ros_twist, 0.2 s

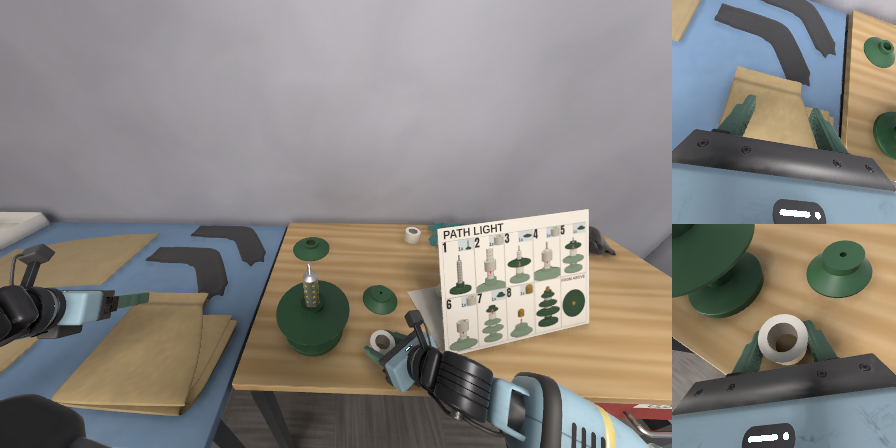R 482 -10 823, 50 58 -64, 76 -65 1, 55. L 364 520 967, 68 17 -71, 25 -97 1, 75. Base. Head 14 34. Camera 190 22 1352, 80 20 -57, 25 -97 0

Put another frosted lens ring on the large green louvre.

right_twist: {linear: {x: 0.001, y: 0.008, z: 0.081}, angular: {x: 0.00, y: 0.00, z: 0.00}}
right_gripper: {position: 0.051}
left_twist: {linear: {x: 0.000, y: 0.000, z: 0.000}, angular: {x: 0.00, y: 0.00, z: 0.00}}
left_gripper: {position: 0.075}
cmd_vel: {linear: {x: 0.000, y: 0.000}, angular: {z: 0.00}}
head: {pan: 0.00, tilt: 0.00}
